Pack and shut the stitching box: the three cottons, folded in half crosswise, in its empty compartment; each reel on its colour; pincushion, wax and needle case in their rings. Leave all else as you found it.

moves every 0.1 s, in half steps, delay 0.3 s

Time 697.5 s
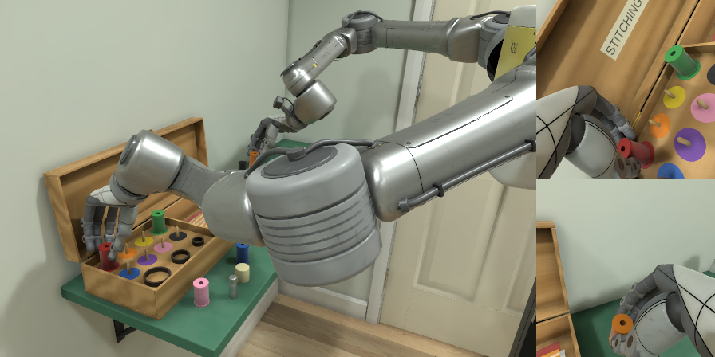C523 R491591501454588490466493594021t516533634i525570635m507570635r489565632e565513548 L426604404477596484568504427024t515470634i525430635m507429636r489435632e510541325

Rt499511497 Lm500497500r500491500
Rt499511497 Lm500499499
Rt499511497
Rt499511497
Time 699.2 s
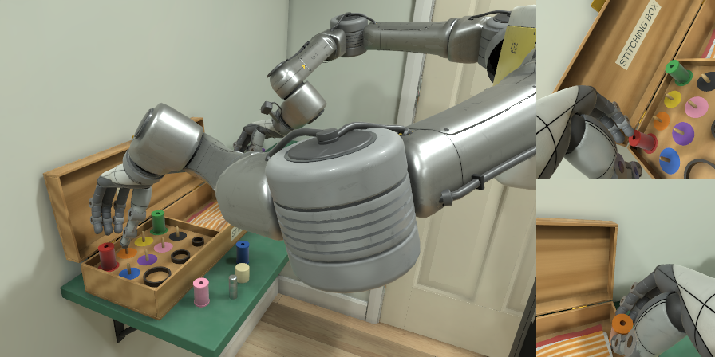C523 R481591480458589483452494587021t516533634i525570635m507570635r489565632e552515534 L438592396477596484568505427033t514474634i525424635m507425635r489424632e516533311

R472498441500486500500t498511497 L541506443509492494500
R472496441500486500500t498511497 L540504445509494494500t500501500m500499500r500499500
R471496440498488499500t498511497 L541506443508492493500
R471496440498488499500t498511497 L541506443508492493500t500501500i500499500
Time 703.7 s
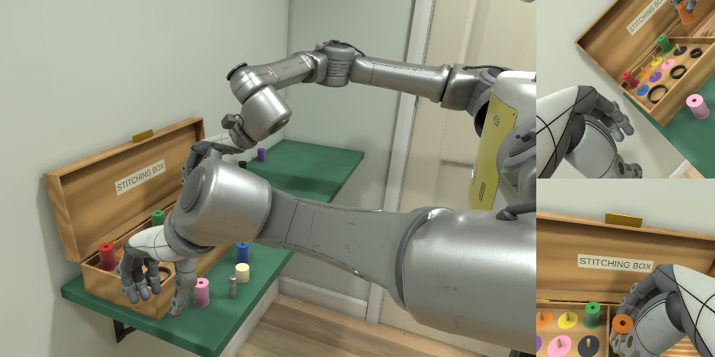C523 R460591441468591472429497571021t516533634i524570635m507569635r489565632e540531509 L462596362490599500579508440038t514476634i525423635m507422635r489421632e547529283

R471500455500500500500t497511497
R468500450t497511497i500493498
R467500447t497511497
R466498449t496511497
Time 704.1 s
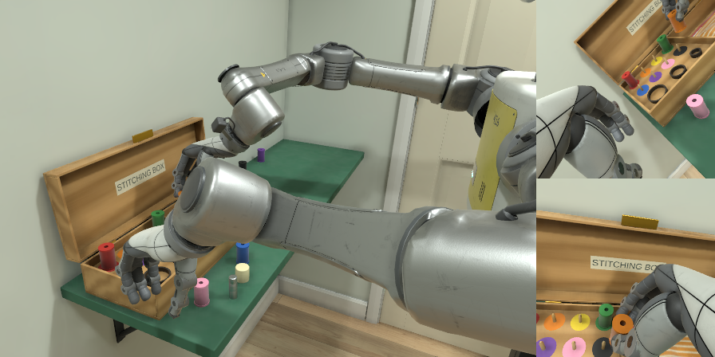C523 R455591433469591472429497571021t516532634i524570635m507569635r489565632e537532501 L462596362490599500579508440038t514476634i525423635m507422635r489421632e547529283

R462500454t496511497
R459502458t496511497
R453504466t496511497
R448506473t496511497
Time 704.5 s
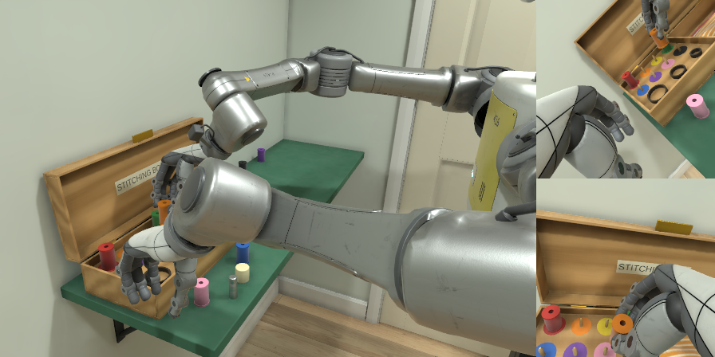C523 R447592422469591472429498571021t516532634i525570635m507569635r489565632e535534486 L462596362490599500579508440038t514476634i525423635m507422635r489421632e547529283

R452508481t496511497
R460508487t496511497
R472506494t496511497
R484504498t496511497
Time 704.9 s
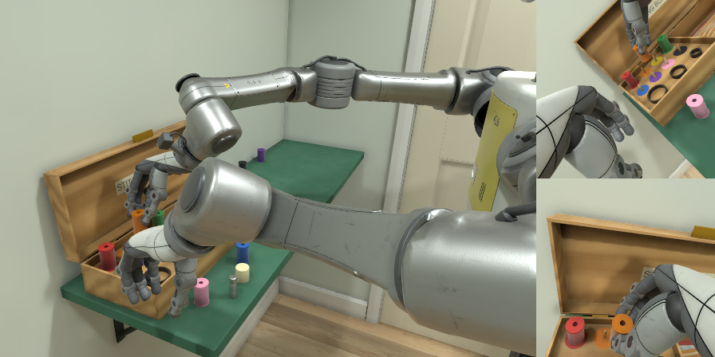C523 R436594416470591472429498571021t516532634i525570635m507569635r489565632e534538471 L462596362490599500579508440038t514476634i525423635m507422635r489421632e547529283

R494500501t496511497
Rt496511497
Rt496511497
Rt496511497
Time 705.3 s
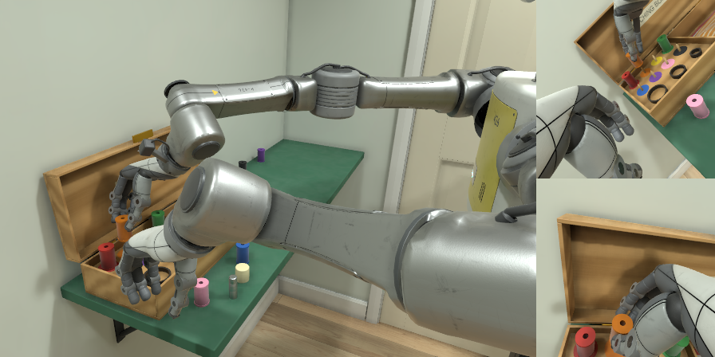C523 R431595415469591472429498571021t516532634i525570635m507569635r489565632e535540463 L462596362490599500579508440038t514476634i525423635m507422635r489421632e547529283

Rt496511497
Rt496511497
Rt496511497
R506496502t496511497
Rt496511497
Rt496511497
Rt496511497
Rt496511497
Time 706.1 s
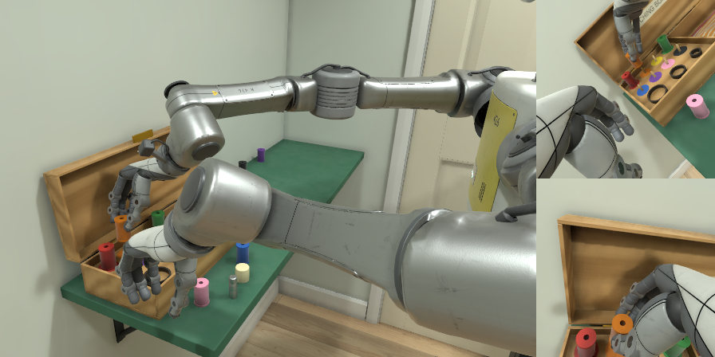C523 R431595415469591472429497571021t516532634i525570635m507569635r489565632e535540464 L462596362490599500579508440038t514476634i525423635m507422635r489421632e547529283

R506500502t496511497
R505504504t496511497
R505506504t496511497
R506508502t496511497
R506508502t496511497
R503508502t496511497
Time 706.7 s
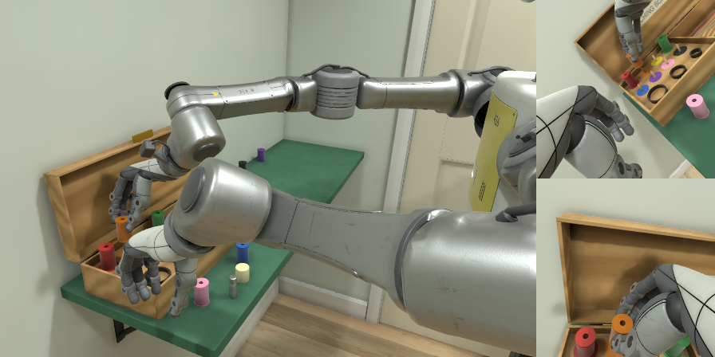C523 R431596415469591472429497571021t516532634i525570635m507569635r489565632e535541464 L462596362490599500579508440038t514476634i525423635m507422635r489421632e547529283

R503508502t496511497
R506508502t496511497
R506508502t496511497
R503506502t496511497
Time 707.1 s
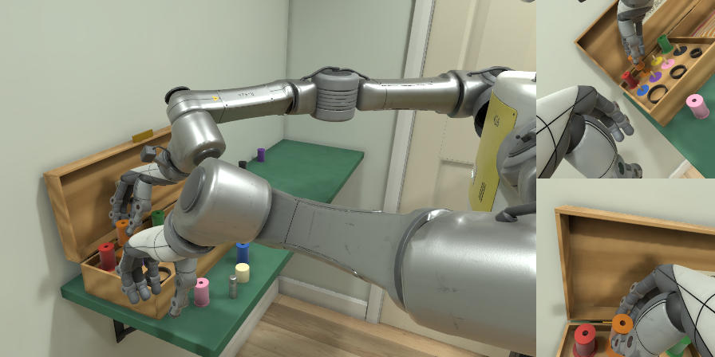C523 R431598415469591472429497571021t516532634i525570635m507569635r489565632e535542464 L462596362490599500579508440038t514476634i525423635m507422635r489421632e547529283

R504506501t496511497
R504506501t496511497
R504508501500500500500t496511497i499492498
R505508504t496511497
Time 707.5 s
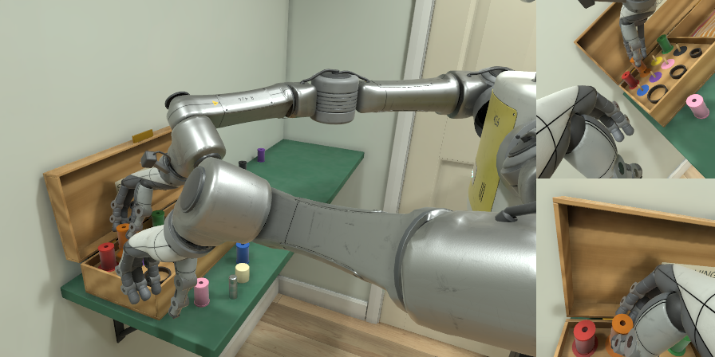C523 R431600415469591472429497571021t516532634i525570635m507569635r489565632e535543463 L462596362490599500579508440038t514476634i525423635m507422635r489421632e547529283

R505506504t496511497
R503506502t496511497
R504506501t496511497
Rt496511497
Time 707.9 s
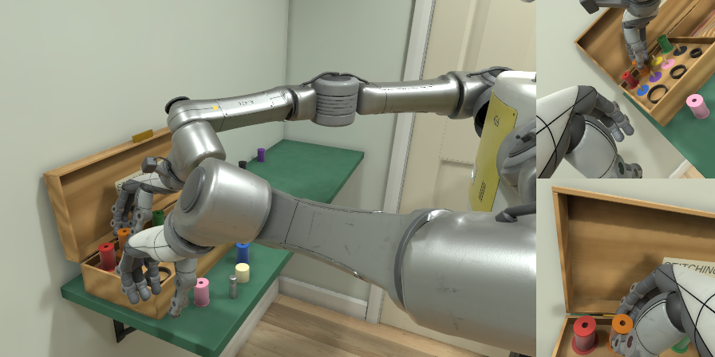C523 R431603415469591472429497571021t516532634i525570635m507569635r489565632e535544463 L462596362490599500579508440038t514476634i525423635m507422635r489421632e547529283

Rt496511497
Rt496511497
Rt496511497
Rt498506499i499496499m500499500
Rt500501500i500499500m500499500
Rt500499500i500501500m500501500r500501500
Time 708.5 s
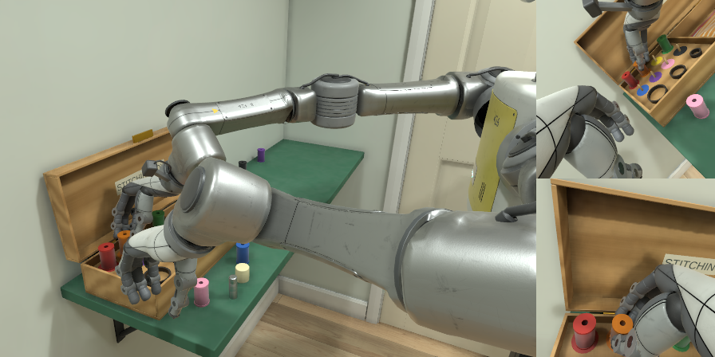C523 R431604415469591472429497571021t516532634i525570635m507569635r489565632e535545463 L462596362490599500579508440038t514476634i525423635m507422635r489421632e547529283

hold
R503496502i500501500m500502500r500502500
Rt500499500i500501500r500502500
Rt499496500i500505500m500504500r500505500
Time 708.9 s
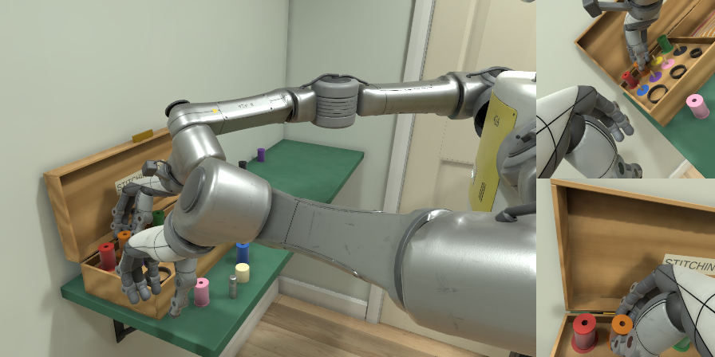C523 R431604415469591472429497571024t515530635i525571636m507570635r489565632e535545463 L462596362490599500579508440038t514476634i525423635m507422635r489421632e547529283

Rt499495500r500507500
Ri500502500r500508500
Rt500499500m500501500
hold
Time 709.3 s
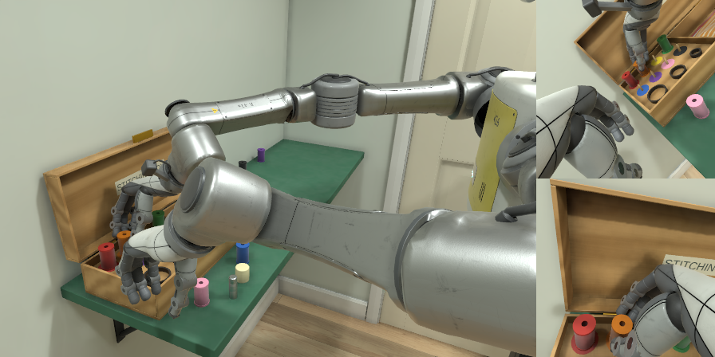C523 R431604415469591472429497571031t515527635i525575636m507574635r489571632e535545463 L462596362490599500579508440038t514476634i525423635m507422635r489421632e547529283

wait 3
R506490502
R506474502
R504460501
R504456501 L503496500
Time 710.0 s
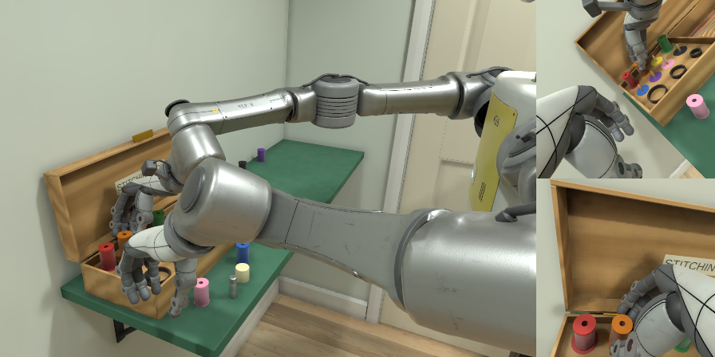C523 R431604415469591472429497571033t514526635i525575636m507575635r489576632e535545463 L462596362490599500579508440038t514476634i525423635m507422635r489421632e547529283

R504464501
hold
R503494502
hold
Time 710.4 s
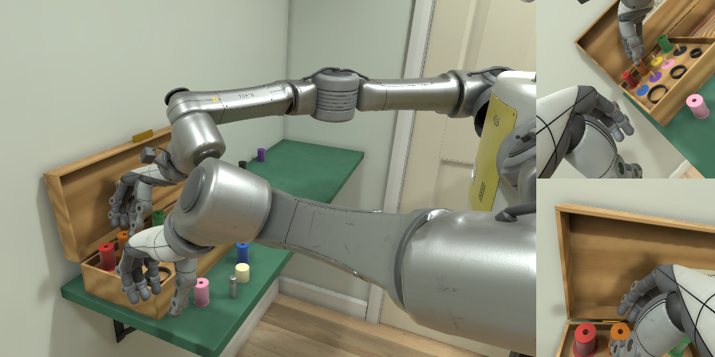C523 R431596415469591472429497571033t514526635i525575636m507575635r489576632e535540464 L462596361490599500579508440038t514476634i525423635m507422635r489421632e547529283

hold
R518494506
R533490510
R548484516
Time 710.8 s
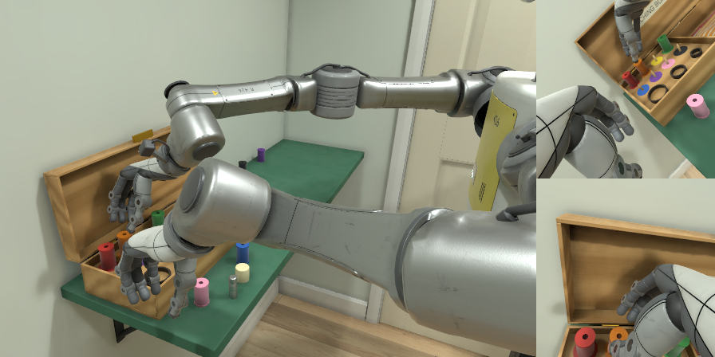C523 R431595415469591472429497571033t514526635i525575636m507575635r489576632e535540464 L462596361490599500579508440038t514476634i525423635m507422635r489421632e547529283

R561482522
R571480532501502498500e502484577
R573482543500504497500i500501500m500501500e503482575
R562488560501510496500e508486572
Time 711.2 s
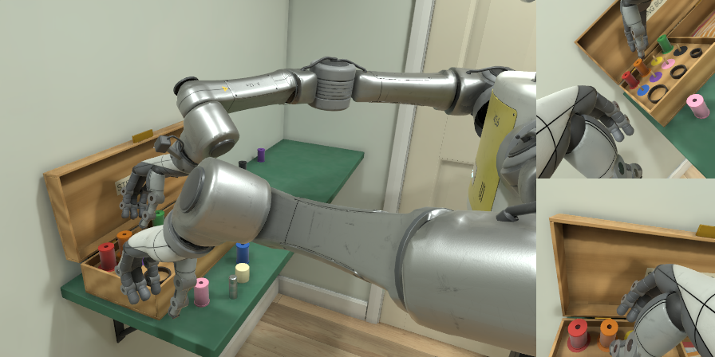C523 R440593418468591472429497571033t514526635i525575636m507575635r489576632e534536477 L462596361490599500579508440038t514476634i525423635m507422635r489421632e547529283

R550494576502516497500t500499500
R541498584502518497500r500501500
R539500588504520495500
R539500588504520495500i500501500m500501500
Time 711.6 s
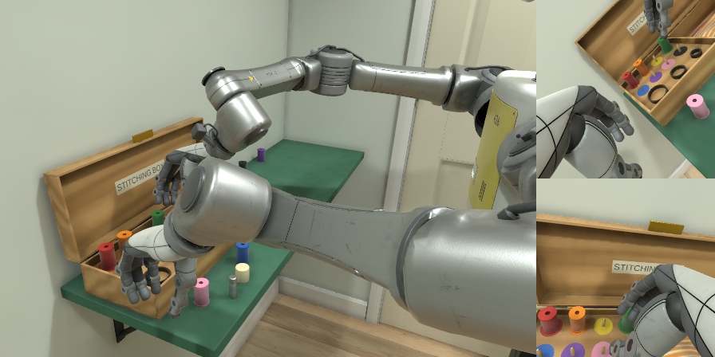C523 R453590429466591475435497576034t514526635i525576636m507576635r489576632e536532494 L462596361490599500579508440038t514476634i525423635m507422635r489421632e547529283

R539498588502520497500
R538498589502520497500t500499500r500501500
R538500589502520497500
R539500588504520495500m500501500
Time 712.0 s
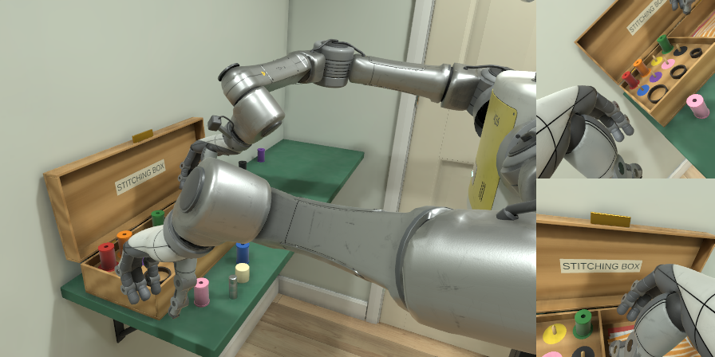C523 R460591448465592481446496584035t514525635i525577636m507577635r489577632e539529507 L462596361490599500579508440038t514476634i525423635m507422635r489421632e547529283

R539500588504520495500i500501500
R539498588502520497500t500499500r500501500
R537500586502520497500
R536500588502520497500t500499500
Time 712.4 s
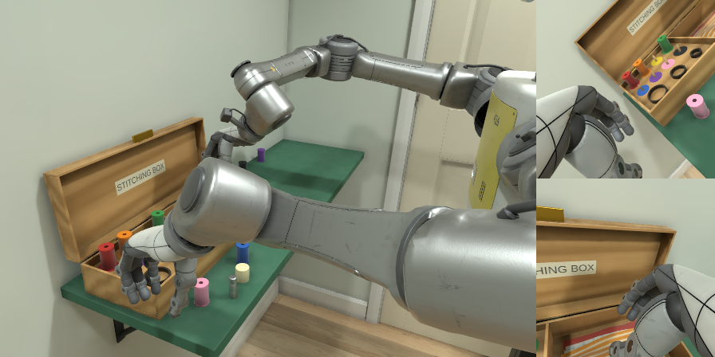C523 R468591466464593488458496591036t514525634i525577636m507578635r489578632e545527519 L462596361490599500579508440038t514476634i525423635m507422635r489421632e548529283

R538500589502522497500m500501500
R539498588504520498500t500499500i500501500r500501500
R539498588504520498500
R536500588502520497500t500499500
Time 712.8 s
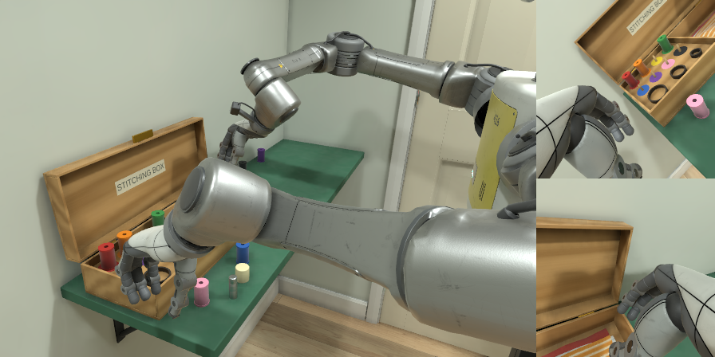C523 R475591485464593494472495596038t514524634i525578636m507578635r489579632e551526530 L462596361490599500579508440038t514476634i525423635m507422635r489421632e548529283

R534500581502518497500e531506539
R521500551501512498500
R510500520
hold
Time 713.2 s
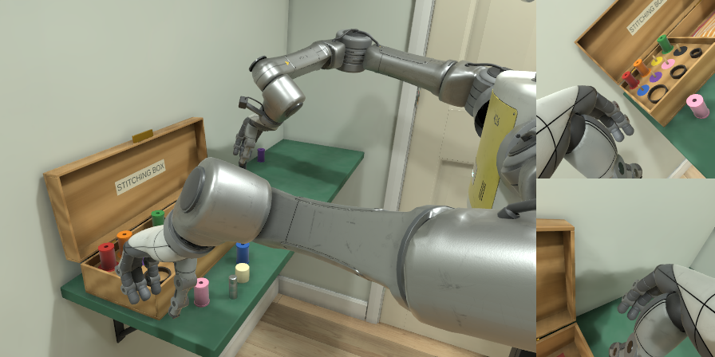C523 R483591503465594501485493599039t514523634i525579636m507579635r489580632e559525540 L462596361490599500579508440038t514476634i525423635m507422635r489421632e548529283

hold
hold
hold
R502498501
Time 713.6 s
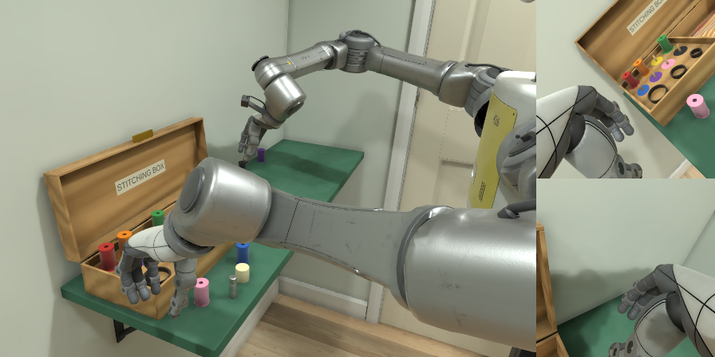C523 R484591505465594502487493599039t514523634i525579636m507579635r489580632e560526541 L462596361490599500579508440038t514476634i525423635m507422635r489421632e548529283

hold
R500498500
hold
hold
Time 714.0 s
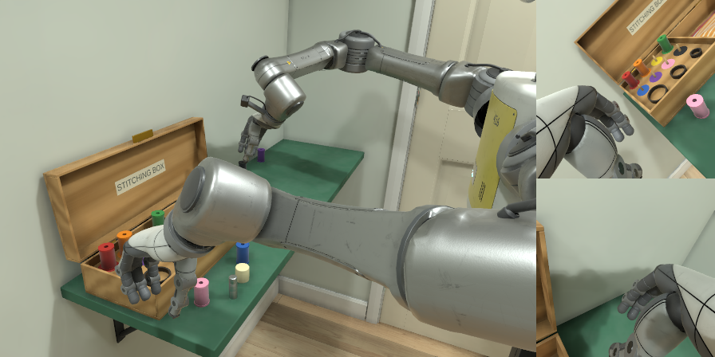C523 R484591505465594502487493599039t514523634i525579636m507579635r489580632e560526541 L462596361490599500579508440038t514476634i525423635m507422635r489421632e548529283

hold
R512502540501506498500
R522504577501512498500
R524506594498514499500
R522506593498514499500
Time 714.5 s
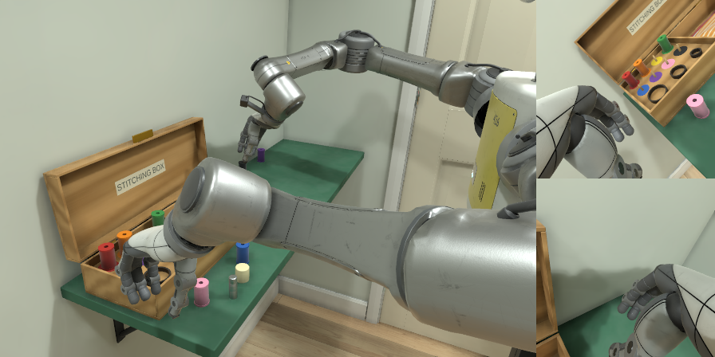C523 R484591506465594502488493599039t514523634i525579636m507579635r489580632e561526542 L462596361490599500579508440038t514476634i525423635m507422635r489421632e548529283

R522506593500514497500
R521504591500512497500
R522506590500512497500
R521506591501514498500
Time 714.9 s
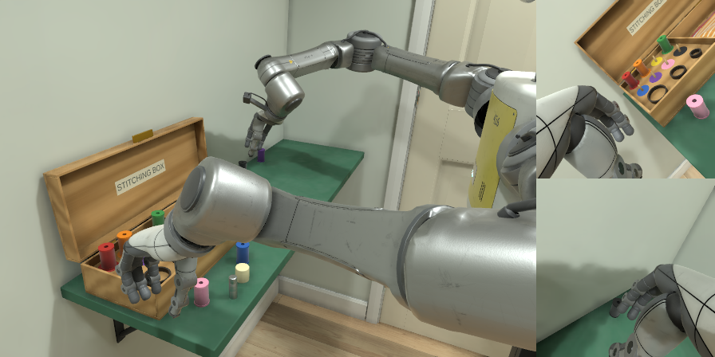C523 R488593526467594505498494600040t514523634i525579636m507579635r489580632e571526551 L462596362490599500579508440038t514476634i525423635m507422635r489421632e548529283

R522506593501514498500
R521506591501512498500
R522506590498512499500
R521506591498514499500
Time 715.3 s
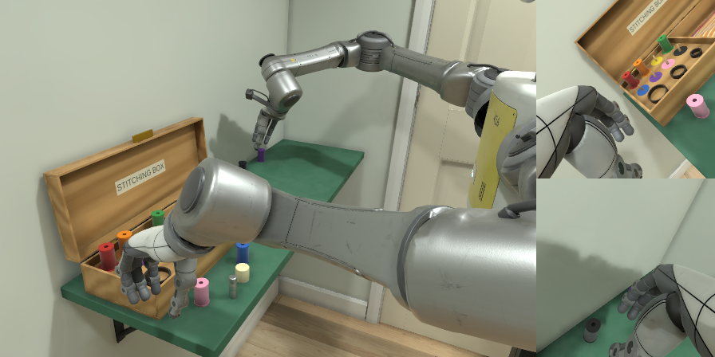C523 R492595545470595508507494600040t514523634i525579636m507579635r489580632e579527557 L462596361490599500579508440038t514476634i525423635m507422635r489421632e548529283

R515512589500512500500
R507520583501508498500
R499524570
R495528556502502501500
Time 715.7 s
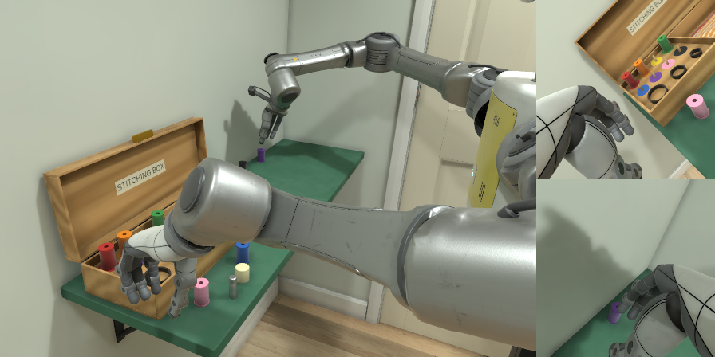C523 R496596564472596510516494599040t514523634i525579636m507579635r489580632e586528562 L462596361490599500579508440038t514476634i525423635m507422635r489421632e548529283

R492524540
R492522524
R496528512
R500534503
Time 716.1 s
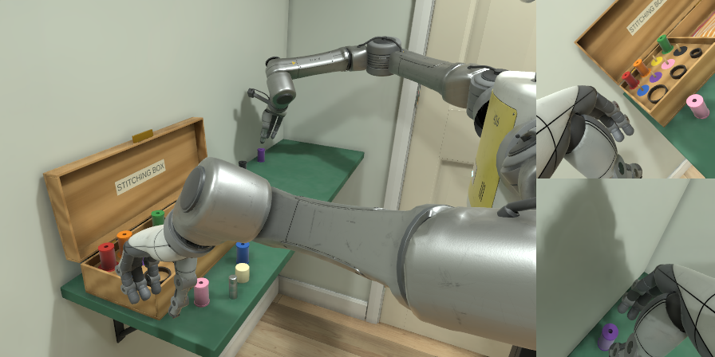C523 R496602579473596511519494598040t514523634i525579636m507579635r489580632e587532563 L462596362490599500579508440038t514476634i525423635m507422635r489421632e548529283

R501534498
R501532498
R503526500
R503520500
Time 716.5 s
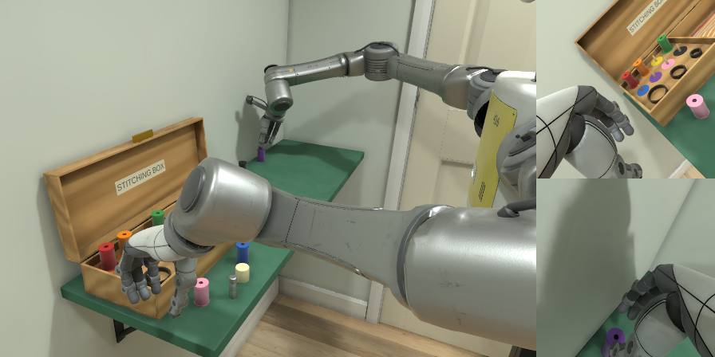C523 R495609581473596511519494598040t514523634i525579636m507579635r489580632e585535562 L462596362490599500579508440038t514476634i525423635m507422635r489421632e548529283

R503514500
R503508500
R503504500
hold
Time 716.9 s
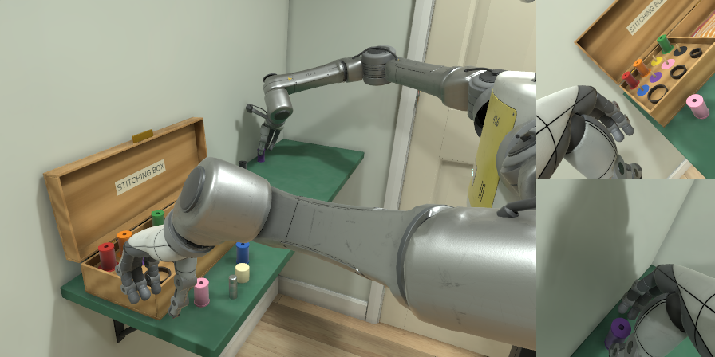C523 R495614581473596512519494598040t514523634i525579636m507579635r489580632e584538562 L462596362490599500579508440038t514476634i525423635m507422635r489421632e548529283

hold
hold
hold
hold
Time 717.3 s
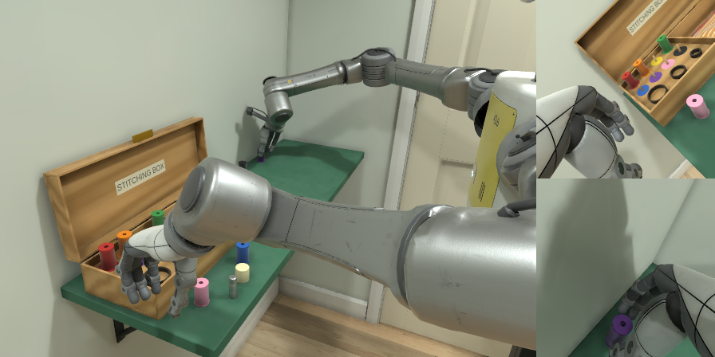C523 R495615581473596512519494598040t514523634i525579636m507579635r489580632e584538562 L462596362490599500579508440038t514476634i525423635m507422635r489421632e548529283

R501498498
hold
R501498498
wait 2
Rt500502500i499497500m500498500r500497500
Rt500504499m500499500
Rt501509498i499495499m500498499r500495500
R501498498t500503500i500497500m500497500r500497500
Rt500499500i500499500m500500501
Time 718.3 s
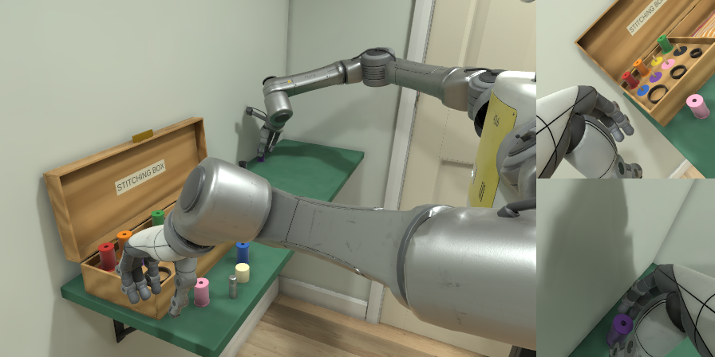C523 R494615581473595512519494598036t514525634i525576636m507578635r489577632e584538562 L462596362490599500579508440038t514476634i525423635m507422635r489421632e548529283

Rt500502500i500497500m500499500
Rt500501500i500498500m500498500r500498500
Rt500503501i500495500m500495500r500494500
Rt500502501i501495500m500495500
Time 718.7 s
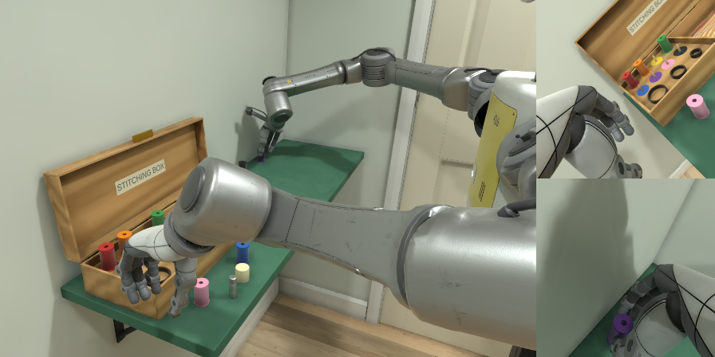C523 R494615581473596512519494598030t515528634i524573635m507576635r489574632e584538562 L462596362490599500579508440038t514476634i525423635m507422635r489421632e548529283

Rt501504500i500495500m500495500r500495500
Rt500500499i500500499m500495500
Rt500504499i499497499m500500499r500496500
Rt501509498i499495499m500500499
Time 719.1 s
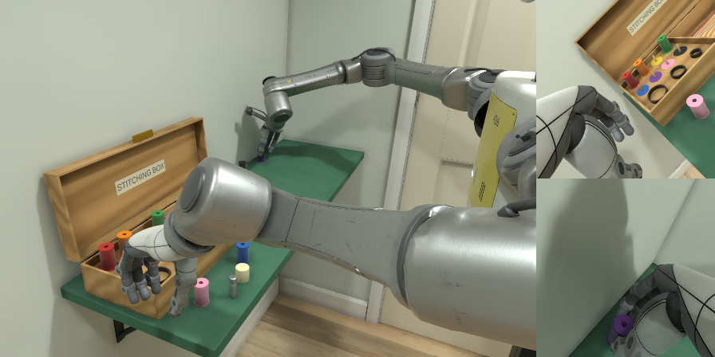C523 R494615581473595512519494598023t515530635i525569636m507570635r489568632e584538562 L462596362490599500579508440038t514476634i525423635m507422635r489421632e548529283

Rt501510498
Rt500506499i500496499
Rt500506498i500495498m500498499
Rt500507498i499494498
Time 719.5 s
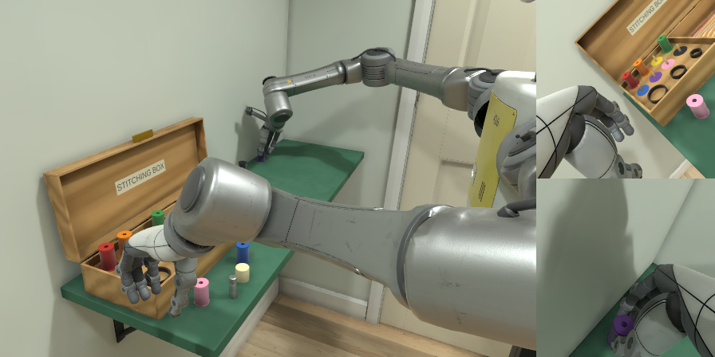C523 R494615581473596512519494598022t515532634i525569636m507570635r489564632e584538562 L462596362490599500579508440038t514476634i525423635m507422635r489421632e548529283

Rt500508499
Rt500508499m500498500
R503496500
R503484500
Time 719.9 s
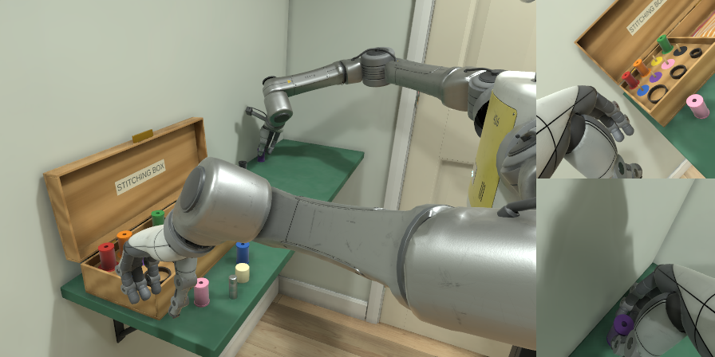C523 R494615581473596512519494598021t515531634i525568635m507570635r489564632e584538562 L462596362490599500579508440038t514476634i525423635m507422635r489421632e548529283

R504470498t500508498
R507456490t500508498
R512444481t500508498
R515438464t500508498
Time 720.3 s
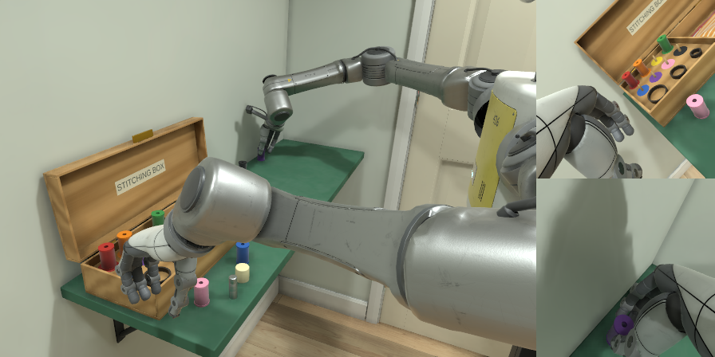C523 R494612580473595512519494598021t515532634i525569635m507570635r489564632e585537562 L462596362490599500579508440038t514476634i525423635m507422635r489421632e548529283

R517438445t500509497
R515440434t500510497i500493498m500497499
R512450428498496499500t500511497
R502466421498488499500t500511497
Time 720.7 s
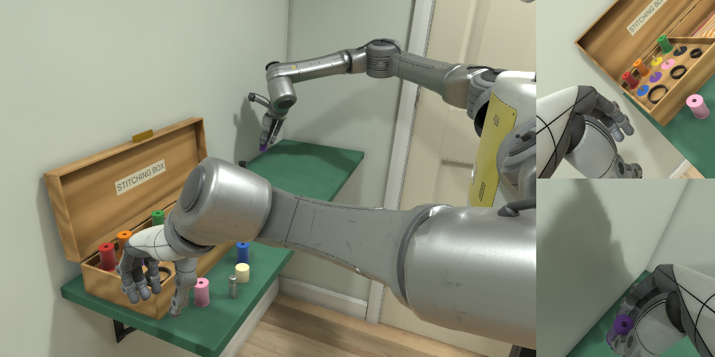C523 R497600573472595512519494598021t515532634i525569635m507570635r489564632e587530563 L462596362490599500579508440038t514476634i525423635m507422635r489421632e548529283

R490482417498482499500t500510497
R484492412498478499500t500510497i498493498
R481494413500478500500t500508498
R480496411500476500500t500507499i499494499m500498499
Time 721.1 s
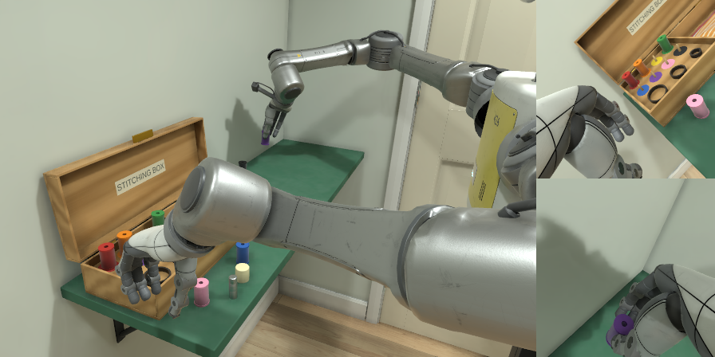C523 R497593556472595509512494599020t516532634i526568635m507570635r489564632e585526561 L462596361490599500579508440038t514476634i525423635m507422635r489421632e548529283

R481496413498476499500t500507499
R482496411498476499500t500507498
R481496413498476499500t500508498
R481496413499476502500t500508498i499495498e462494471
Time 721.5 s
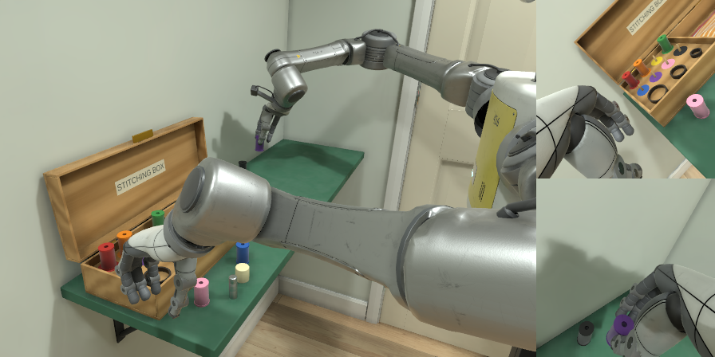C523 R493592537471596504494494600021t515531634i525568636m507570635r489564632e578525557 L462596361490599500579508440038t514476634i525423635m507422635r489421632e548529283

R481496413499476502500t500508498
R481496413498476499500t500508498
R480496414498476499500t500508498
R477496415499476502500t500508498
